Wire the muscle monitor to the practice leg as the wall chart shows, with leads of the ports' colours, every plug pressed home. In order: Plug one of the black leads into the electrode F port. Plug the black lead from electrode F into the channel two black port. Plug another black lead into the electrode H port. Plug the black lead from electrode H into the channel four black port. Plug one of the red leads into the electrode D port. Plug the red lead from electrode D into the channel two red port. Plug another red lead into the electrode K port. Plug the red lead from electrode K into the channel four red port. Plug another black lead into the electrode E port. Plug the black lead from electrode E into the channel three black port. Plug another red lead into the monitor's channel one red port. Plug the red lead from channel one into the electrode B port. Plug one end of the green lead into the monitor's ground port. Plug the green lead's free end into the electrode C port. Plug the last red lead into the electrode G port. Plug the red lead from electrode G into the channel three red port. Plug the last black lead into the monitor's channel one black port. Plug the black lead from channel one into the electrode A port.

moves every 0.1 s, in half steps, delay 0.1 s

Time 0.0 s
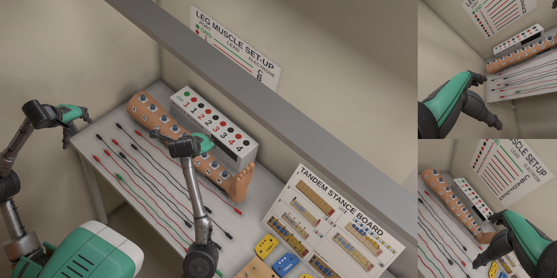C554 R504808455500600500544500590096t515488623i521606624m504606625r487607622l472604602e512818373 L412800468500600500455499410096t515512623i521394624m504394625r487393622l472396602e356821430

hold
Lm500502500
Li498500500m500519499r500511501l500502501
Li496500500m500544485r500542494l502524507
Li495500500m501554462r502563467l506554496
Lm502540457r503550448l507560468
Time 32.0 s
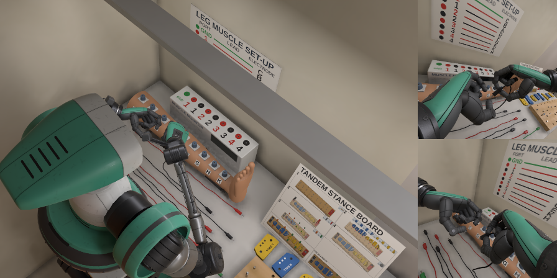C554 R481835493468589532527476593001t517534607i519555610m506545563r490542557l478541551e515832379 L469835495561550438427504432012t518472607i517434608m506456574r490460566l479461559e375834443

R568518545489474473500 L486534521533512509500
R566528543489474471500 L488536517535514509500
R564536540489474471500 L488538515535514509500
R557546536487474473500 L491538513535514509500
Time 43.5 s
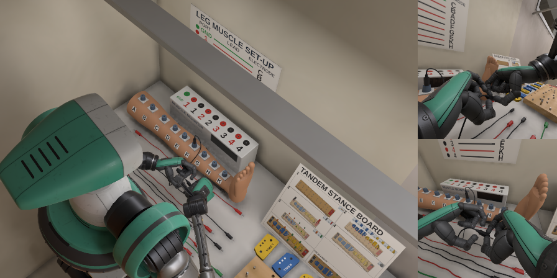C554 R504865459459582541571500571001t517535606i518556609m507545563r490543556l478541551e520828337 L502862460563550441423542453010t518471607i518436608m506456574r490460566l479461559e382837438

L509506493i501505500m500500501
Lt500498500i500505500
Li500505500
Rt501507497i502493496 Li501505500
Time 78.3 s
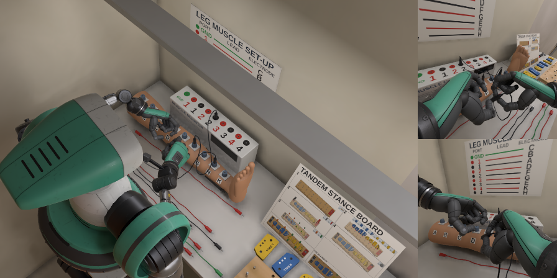C554 R483854497472565570567461563001t518533607i519555610m506545563r490542556l478542551e489842363 L480851501530571436410500457011t517471607i518434608m506456574r490460566l478461559e371820479

R551478515480514496500m501500500e529494535 L467514509522498500500
R571476519474518497500m500500499e555488552 L455524508530496501500e457488468
R581476518470522497500t502522486e580478562 L447534505534496501500
R589482517468524495500e582472564 L445540503536498501500
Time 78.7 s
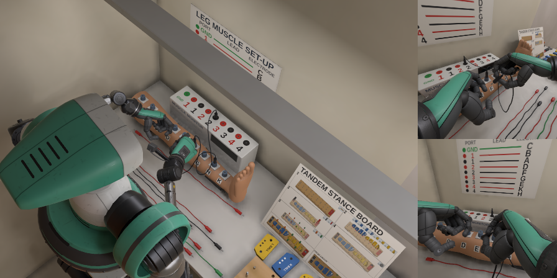C554 R493851499479574564572467561001t518533607i519554610m507545563r490543556l479542551e495840370 L474854503531579447410506456011t517471607i518434608m506456574r490460566l478461559e365818476

R591482517468524495500e574464567 L446544499536498500500
R593486519468524495500e552464567 L448546497536496500500
R593490519468524495500e534466568 L450546497534496501500
R593492519466522495500 L456540498530498501500
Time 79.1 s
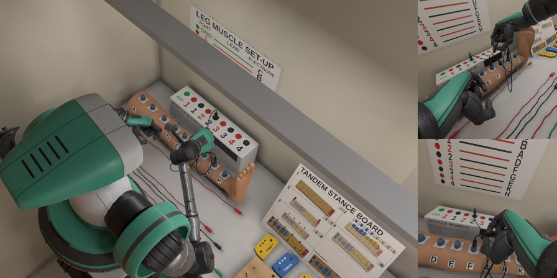C554 R512848502491586549581477554001t518533607i518554610m506545563r490543556l479542551e510834383 L463863504532590469411517457011t517471607i518434608m506456574r490460566l478461559e356816464

R593494517466522495500 L468530497522498502500
R593498519468524495500 L482518498514498501500
R593504519468524495500 L492508499
R591508519468522495500e527436569 L498502500502500500500
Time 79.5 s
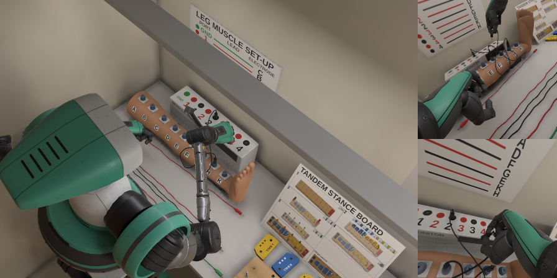C554 R531847505500596529588486545001t518533607i518554610m506545563r490543556l479542551e514826396 L456869504532594485412523459011t517471607i518434608m506456574r490460566l478461559e352814456

R588514521468522495500e537418570
R582524520471522493500e531408571
R567532517475520494500e510414567
R549536511480514496500e492428558
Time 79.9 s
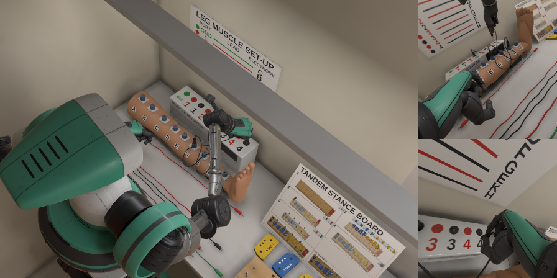C554 R549851508506600507594492533001t518533607i518554610m506545563r490543556l479542551e519811411 L456870504532594486412524459011t517471607i518434608m506456574r490460566l478461559e351814456

R527528507490508499500e486456537
R512518503496504500500e490478517
hold
hold
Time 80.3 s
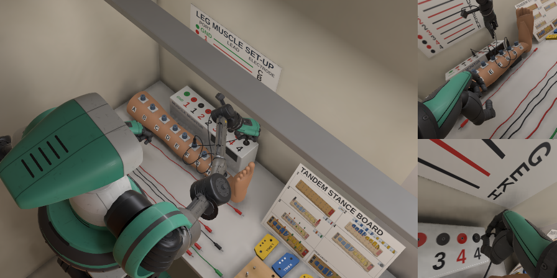C554 R556856510508600497596494526001t518533607i518554610m506545563r490543556l479542551e518800419 L456870504532594486412524459011t517471607i518434608m506456574r490460566l478461559e351814456

hold
hold
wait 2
R498500500
hold
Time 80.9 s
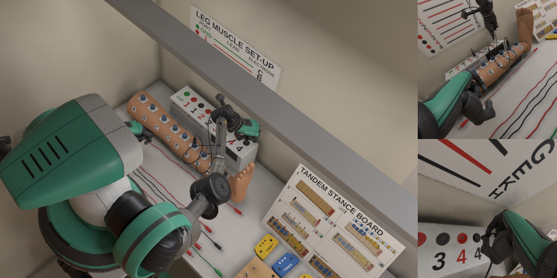C554 R556857509508600497596493526001t518533607i519554610m506545563r490543556l479542551e518800419 L456870504532594486412523459011t517471607i518434608m506456574r490460566l478461559e351814456

hold
R502504504508500505500
R503508508513500509500t503524483i506475479e517502488
R503510506511500507500e517498490
R502508502i507474478e510494497
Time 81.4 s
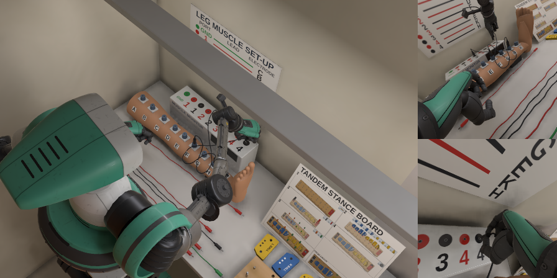C554 R556858511504600502597495526001t518533607i519554610m506545563r490543556l479542551e519801418 L456870504532594486412524459011t517471607i518434608m506456574r490460566l478461559e351814456

R500506500t503525483e504496498
R502506498e504496500
R504506498e504496498
R504506498e504494500
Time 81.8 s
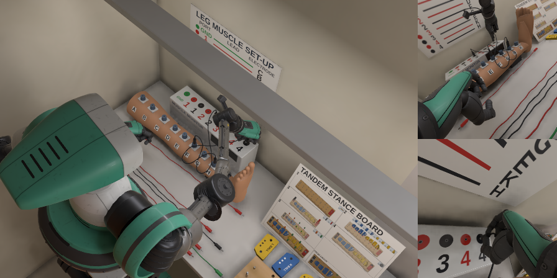C554 R556860511504600503597496526001t518534608i518554610m506545563r490543556l479542551e520800418 L456870504532594486412523459011t517471607i518434608m506456574r490460566l478461559e351814456

R502508498e502496500
R498508500e500496502
R498512500e498496504
R498514500e496496504
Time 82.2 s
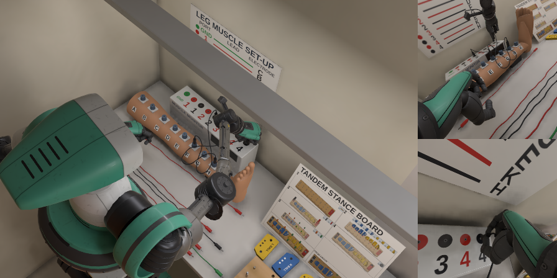C554 R557861511504600503597495526001t518534608i518554610m506545563r490543556l479542551e521799418 L456870504532594486412524459011t517471607i518434608m506456574r490460566l478461559e351814456

R498514500e496500502
hold
hold
R498516500
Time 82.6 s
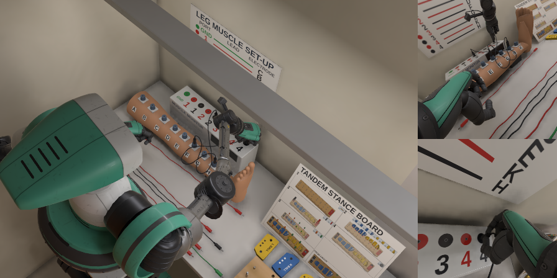C554 R557862511504600504597495526001t518534607i518554610m506545563r490543556l479542551e521798419 L456870504532594486412524459011t517471607i518434608m506456574r490460566l478461559e351814456

R498524500
R498532500
R498536500e487498509
R498530500
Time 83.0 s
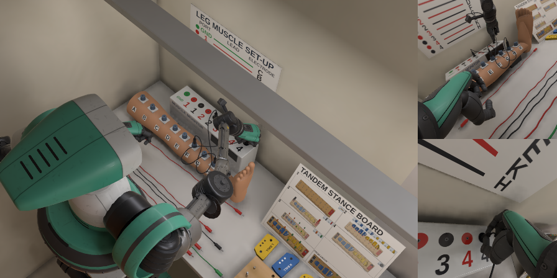C554 R557863511504600504597495526001t518534607i518555610m506545563r490543556l479542551e519798419 L456869503532594486412524459011t517471607i518434608m506456574r490460566l478461559e351814456

R500526500
R500518500
R498512500
R498510500
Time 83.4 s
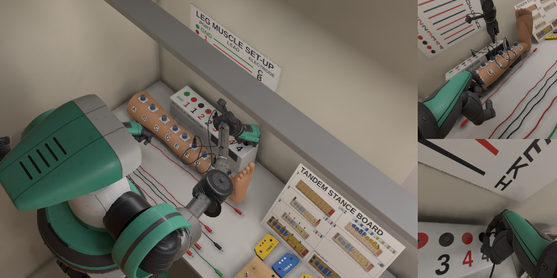C554 R557863511504600504597495526001t518534607i518555609m506545563r490543556l479542551e520797420 L456870504532594486412524459011t517471607i518434608m506456574r490460566l478461559e351814456

hold
hold
L500496502500496500500
L500494502498488500500
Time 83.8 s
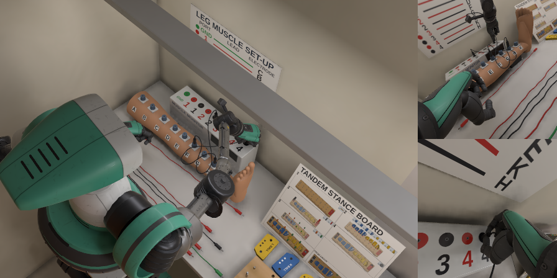C554 R557863511504600504597495526001t518534607i518555609m506545563r490543556l479542551e520798419 L456869504532594486412524459011t517471607i518434608m506456574r490460566l478461559e351814456

L500488502496478500500
L498484500496470500500
L496478500494466499500
L496478500494462499500
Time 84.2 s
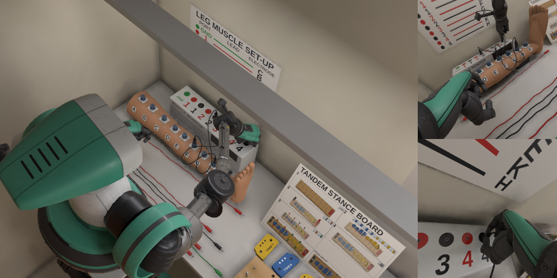C554 R557863511504600504597495526001t518534607i518555609m506545563r490543556l479542551e520797419 L455867504534593489420523445011t517471607i518434608m506456574r490460566l478461559e352816450

L496478504494462499500
L496478504494462501500
L495478506494462501500
L495478510494460499500
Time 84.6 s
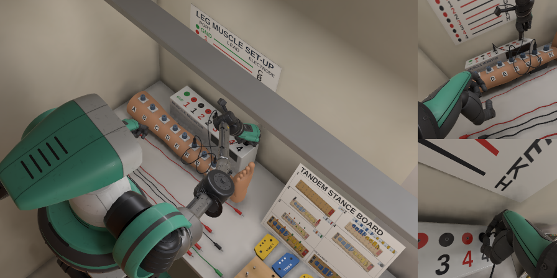C554 R557863511504600504597495526001t518534607i518555609m506545563r490543556l479542551e520797419 L454862504536593494438520424011t517471607i518434608m506456574r490460566l478461559e357822435

L495480514494460499500e545524452
L494482518494462501500e537518471
L494486522494462501500e532516485
L494492524494462499500e531518491
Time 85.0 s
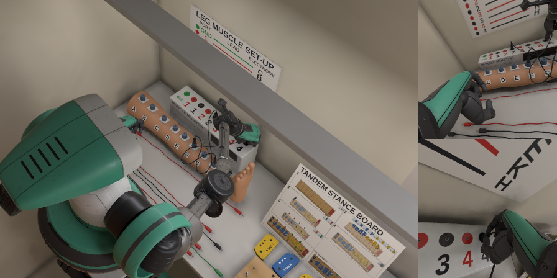C554 R557863511504600504597495526001t518534607i518555609m506545563r490543556l479542551e520797419 L453858507537593501461516409011t517471607i518434608m506456574r490460566l478461559e366827425

L495498526496462500500e530520497
L495502528496462502500e530520505
L495506530494462501500e531518511
L495510532494462499500e531518515
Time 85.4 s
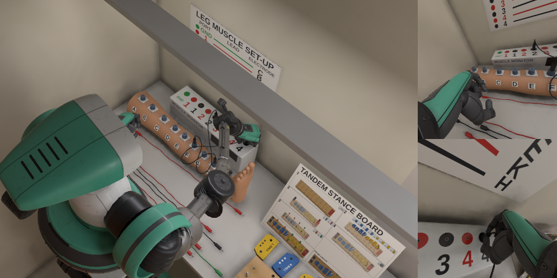C554 R557863511504600504597495526001t518534607i518555609m506545563r490543556l479542551e520798419 L452857513536593507487513402011t517471607i518434608m506456574r490460566l478461559e372831424

L497514532494462499500e532518519
L497518532494460501500e532520523
L497520532494460501500e532518527
L497524534494462499500e529516531
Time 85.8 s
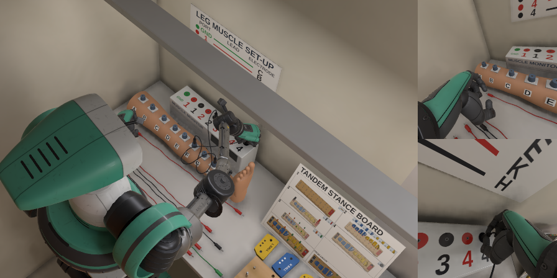C554 R557863511504600504597495526001t518534607i518555609m506545563r490543556l479542551e520797419 L450860519533593513514508401011t517471607i518434608m506456574r490460566l478461559e379835428

L497528534494462499500e529516535
L499532534494462501500e530514539
L501538534494462501500e530514541
L500542538494462501500e530510545
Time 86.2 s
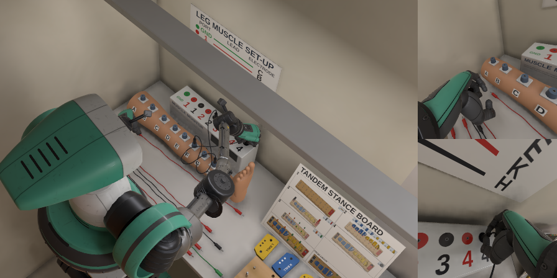C554 R557863511504600504597495526001t518534607i518555610m506545563r490543556l479542551e520798419 L450866526530594517540504409011t517471607i518434608m506456574r490460566l478461559e385838434

L502554538494462499500e525508553
L504564539494464499500e520504560
L504576537496468500500e521502554
L505580535496474502500e533504537
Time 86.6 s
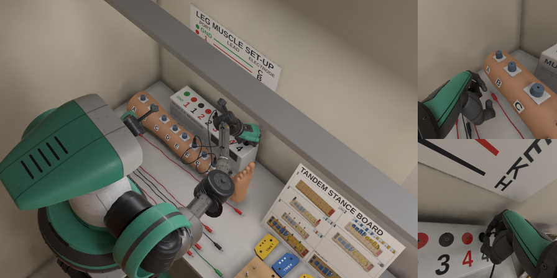C554 R557863511504600504597495526001t518534607i518555609m506545563r490543556l479542551e520798419 L450878533525595521563501422011t517471607i518434608m506456574r490460566l478461559e390840445

L506566525498484500500e530502523
L507546515498492500500e514500519
Le501498514
L500508504
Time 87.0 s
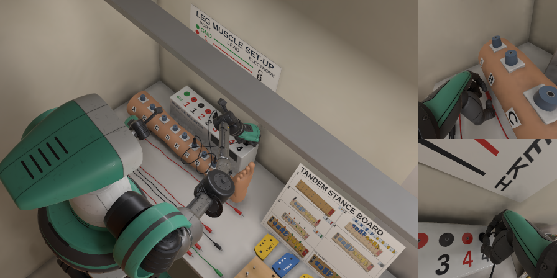C554 R557863511504600504597495526001t518534607i518555609m506545563r490543556l479542551e520797419 L451890538522595522571500429011t517471607i518434608m506456574r490460566l478461559e395840451

L500502500500500500500
hold
L502500500
hold
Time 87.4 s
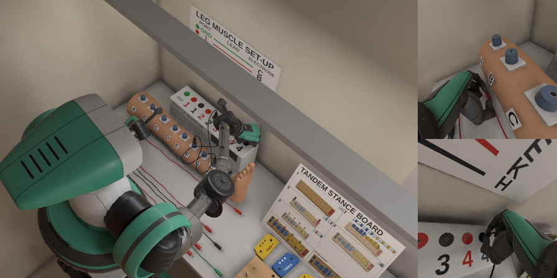C554 R557863511504600504597495526001t518534607i518555609m506545563r490543556l479542551e520798419 L451891538522595522571500429011t517471607i518434608m506456574r490460566l478461559e395840452

hold
L502500502
L504500504
hold
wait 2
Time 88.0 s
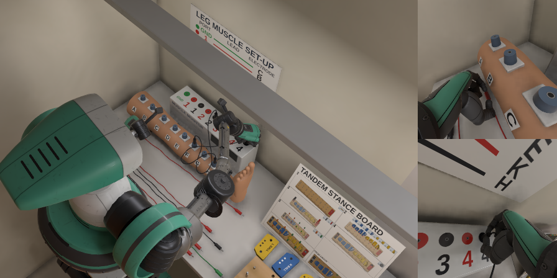C554 R557863511504600504597495526001t518534607i518555610m506545563r490543556l479542551e520797419 L451890538522595522571500429011t517471607i518434608m506456574r490460566l478461559e395840452

L493508507
L488518515
L484526523
L486528525
L492526519
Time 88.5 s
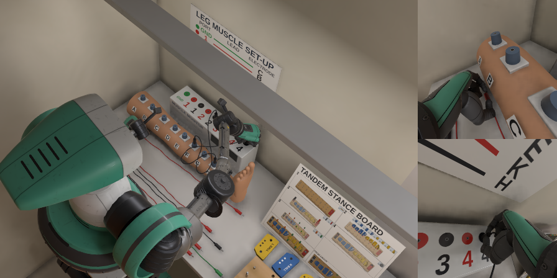C554 R557863511504600504597495526001t518534607i518555610m506545563r490543556l479542551e520797419 L449894540522595522571500429011t517471607i518434608m506456574r490460566l478461559e395840453

L501524510
L498518498
L489512487
L478506478
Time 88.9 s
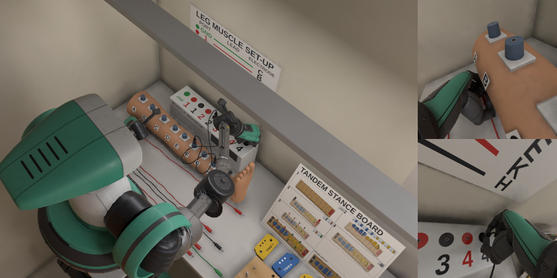C554 R557863511504600504597495526001t518534607i518555609m506545563r490543556l479542551e520798419 L448898543522595522571500429011t517471607i518434608m506456574r490460566l478461559e396840454

L472504473
L470502473e466496477
L472500473e466494479
L476492476
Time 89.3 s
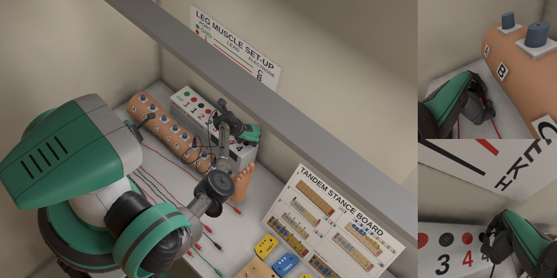C554 R557863511504600504597495526001t518534607i518555610m506545563r490543556l479542551e520797419 L443899537522595522571500429011t518471607i518434608m506456574r490460566l478461559e390839449

L482482482
L493474493
L500470500
L504478504
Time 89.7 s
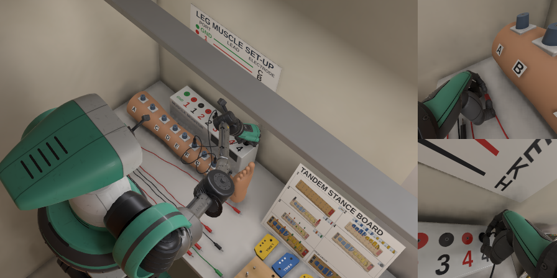C554 R557863511504600504597495526001t518534607i518555610m506545563r490543556l479542551e520797419 L439896533522595522571500429011t518471607i518434608m506456574r490460566l478461559e385838446

hold
hold
hold
L502494502500504502500
L502484502500512502500
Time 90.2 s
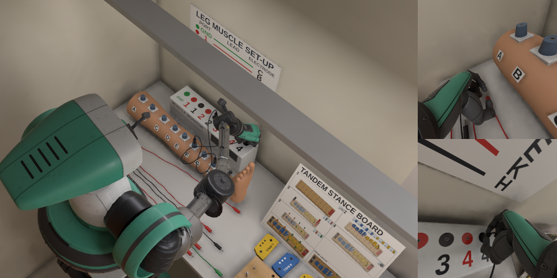C554 R557863511504600504597495526001t518534607i518555610m506545563r490543556l479542551e520797419 L439893534522595522571500429011t518471607i518434608m506456574r490460566l478461559e385838446

L500468502499522506500
L498456504499530508500
L500450502499534508500e450478521
L500446504499538508500
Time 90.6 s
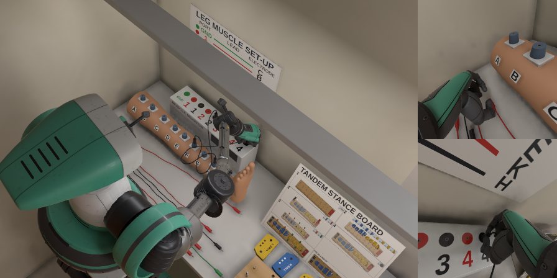C554 R557863511504600504597495526001t518534607i518555609m506545563r490543556l479542551e520797419 L439887534521596519560502420011t518471607i518434608m506456574r490460566l478461559e380836447

L500444504499540510500
L500444504499538510500
L500444504499538510500
L500446502497538510500
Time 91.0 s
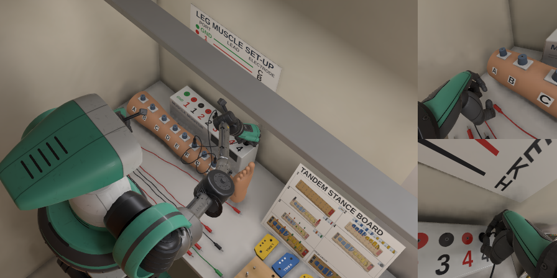C554 R557863511504600504597495526001t518534607i518555610m506545563r490543556l479542551e520797419 L439876534519597513537505407011t518471607i518434608m506456574r490460566l478461559e370831453

L498452504499538508500
L498462504499538508500
L498488504499540510500e459458526
L500514504499540510500e465462525
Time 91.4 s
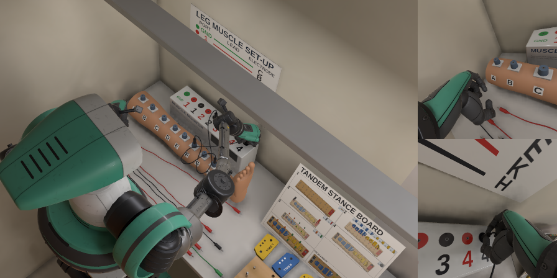C554 R557863511504600504597495526001t518534607i518555610m506545563r490543556l479542551e520797419 L438866534516598508510506401011t518471607i518434608m506456574r490460566l478461559e362824458

L500540504499538510500e474468520
L500552502497538508500e480472520
L500554502499538508500e484474523
L500556502499538508500e489474527
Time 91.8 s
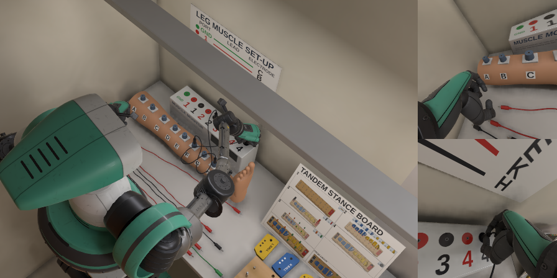C554 R557863511504600504597495526001t518534607i518555610m506545563r490543556l479542551e520797419 L438872534511599503482505402011t518471607i518434608m506456574r490460566l478461559e356817463

L502556502499538510500
L504554502499538508500
L504554502499536508500
L502550502499534508500
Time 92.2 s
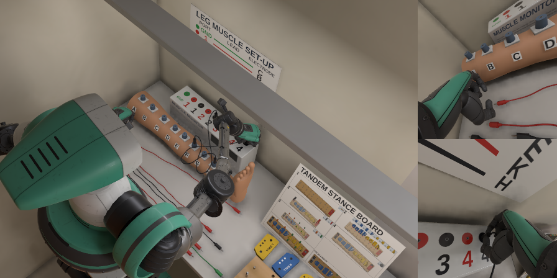C554 R557863511504600504597495525001t518534607i518555610m506545563r490543556l479542551e520797419 L437884534505600501456503410011t518471607i518434608m506456574r490460566l478461559e355812469

L502538502499526506500
L500526502500518504500
hold
hold
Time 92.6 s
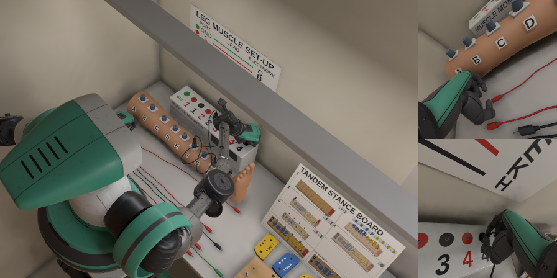C554 R557863511504600504597495526001t518534607i518555610m506545563r490543556l479542551e520797419 L437892534500600500440500420011t518471607i518434608m506456574r490460566l478461559e356809475

hold
hold
Le504522478
Le508544457
L500502500e516556443
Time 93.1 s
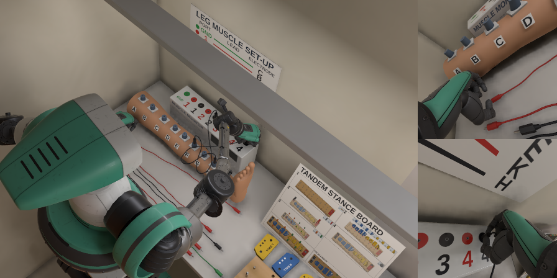C554 R557863511504600504597495525001t518534607i518555610m506545563r490543556l479542551e520797419 L437892534500600500439500421011t518471607i518434608m506456574r490460566l478461559e356810474

Le524558440
Le532556437
Le540556438
Le546554440
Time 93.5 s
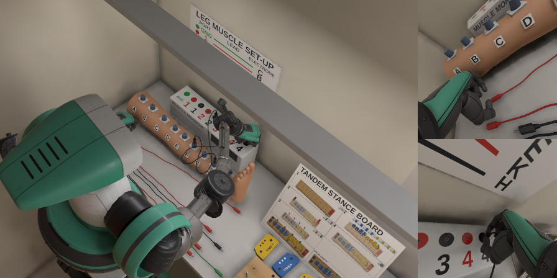C554 R557863511504600504597495526001t518534607i518555610m506545563r490543556l479542551e520798419 L437892534500600500439500421011t518471607i518434608m506456574r490460566l478461559e361821462

L500502500e554552441
Le560548444
Le568542446
Le567536454
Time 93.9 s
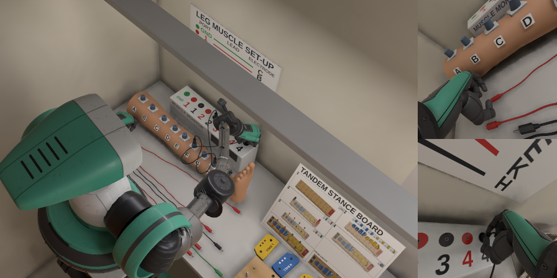C554 R557863511504600504597495526001t518534607i518555610m506545563r490543556l479542551e520798419 L437892534500600500439500421011t518471607i518434608m506456574r490460566l478461559e371832450

L500502500
hold
hold
hold
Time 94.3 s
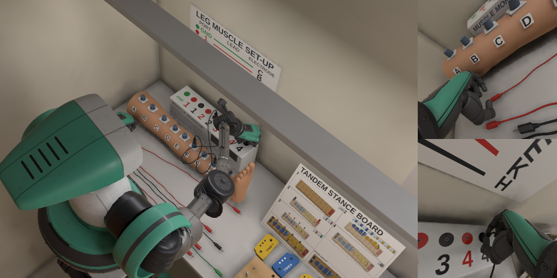C554 R557863511504600504597495526001t518534607i518555610m506545563r490543556l479542551e520797419 L437892534500600500439500421011t518471607i518434608m506456574r490460566l478461559e379836444

hold
Rt503523485i506475480 L502510500
R498508500t501514491i503485488m500499504r500499502l500499501e502494502 L500522500
Rt500501497i500502496r500499504l501498505 L500530500
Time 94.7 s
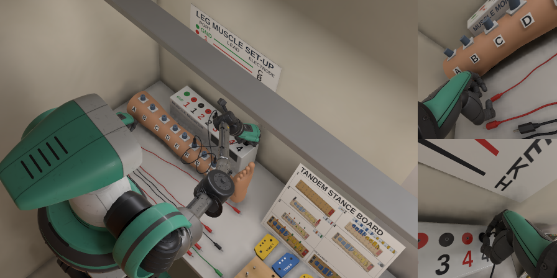C554 R557863511504600504597495526001t518534607i518555610m506545563r490543556l479542551e520797419 L437893534500600500439500421011t518471607i518434608m506456574r490460566l478461559e379836444

R498506500t499495500i498510498m500499509r500498505l500498505 L500532502t500497500i500503500
R500496500t499493502i498511499m500500506r500499504 L500526500t500495500i500505500
R498478498t499492503i498510501m500500502 L500516500i500505500
R493456493t500498500i500503500m500500502r500500502l500500502e534484483 Li501505500e508504497
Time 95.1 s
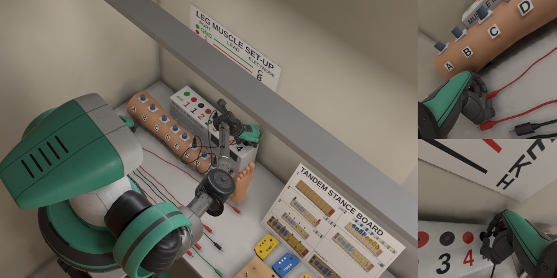C554 R557864511504600503597495526008t517530607i518563607m506543571r490541561l478540556e521797419 L437899534500600500439500421008t518469607i518437608m506456574r490460566l478461559e380837444

R485442487500498500500m500500503r500500502 Li501505500
R466442473500496502500i500498500r500500502 Lt500499500i501505500
R446450461502494502500r500500502l500500502 L500500500500500502500t500498500i500505500
R427460449504490502500r500500502 Lt500500499i500501499
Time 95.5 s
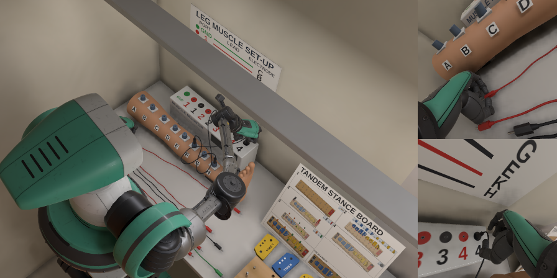C554 R553854508504600504596495527012t517528607i518566607m506543574r490541564l478540558e529794414 L437900534500600500439500421003t518467607i519442608m506456574r490460566l478461559e381837444

R415466446506486503500 Lt500498498i500503498m500500499r500500499l501500499
R409468449508480505500l501499501e537506449 L498496498t501497498m500500497r500500497l501500497
R406468457510476505500e530502457 L498492500t501496498i501504498
R407470465512472505500e526502460 L500482500498500498500i501504498m500500497r500500497l500500497
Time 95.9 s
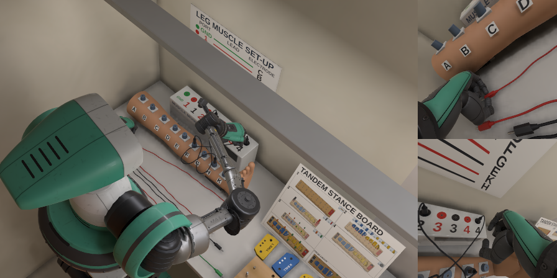C554 R537846498502600509593495536012t517528607i517566608m506543574r490541566l478540560e539796403 L437899534499600500439499421001t518466606i519444608m506456573r490460565l479461558e381837444

R408472471513468507500 L504470498496500496500t500495498i501505498m500500497r500500497
R416474478513466507500 L511452493491502489500m500500497r500500497l500499498
R423476483514466505500 L517438486484502482500t500494498i501506497m500500497r500500497l501499498
R429480487516466506500 L528430477478502476500
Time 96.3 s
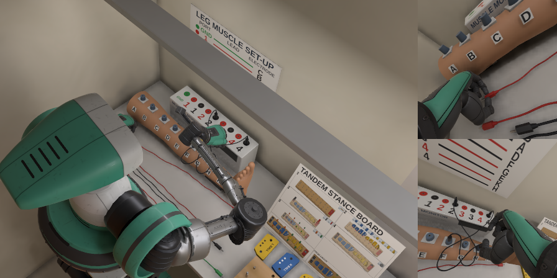C554 R519840493496598518584494554012t517528607i517566608m506543574r490541566l479539560e543797396 L438894533503600497439499421001t518466606i519444608m506456569r490460561l479461555e380837444

R433482489516466506500 L537426469475504471500t500493497i501507496m500500497r500499497l500499498
R438486492516466506500e510500479 L544428464473504469500
R440488494515466508500 L548432460473504469500m500500497l500499498
R444490499515466508500 L552438459473504469500m500499498r499499498
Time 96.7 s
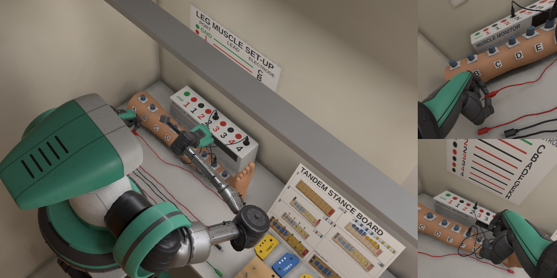C554 R505837491488596527569489571012t517528607i517566608m506543574r490541566l479539560e545798391 L446879527521596481437498423001t518465606i519444608m506456565r490459558l479459552e378836446

R448494501516466506500 L554440457473504469500
R449498503516464506500 L554442457473504469500
R453504504516466506500 L555444455473504469500m500500499r500498499
R459510506516468506500 L557446453475504469500e506502503
